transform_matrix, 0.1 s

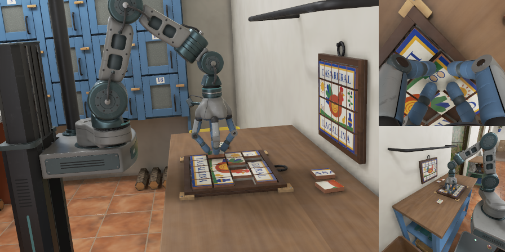R 440 -111 869, 0 0 -100, 100 -1 0, 30, tips 0 -26 156, 25 0 156, 0 24 156, -24 0 156. Base. Camera 354 -1337 1224, 1 97 -22, 100 -3 -8
matrix: 0.009 1.000 -0.003 0.440 1.000 -0.009 0.000 -0.111 0.000 -0.003 -1.000 0.869; gripper: 0.030; thumb: 0.000 -0.026 0.156; index: 0.025 0.000 0.156; middle: 0.000 0.024 0.156; ring: -0.024 0.000 0.156
base: 0.000 0.000 0.000

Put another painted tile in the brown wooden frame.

matrix: 0.001 1.000 -0.003 0.441 1.000 -0.001 0.000 -0.111 0.000 -0.003 -1.000 0.864; gripper: 0.015; thumb: 0.000 -0.016 0.152; index: 0.010 0.000 0.149; middle: 0.000 0.009 0.149; ring: -0.009 0.000 0.149
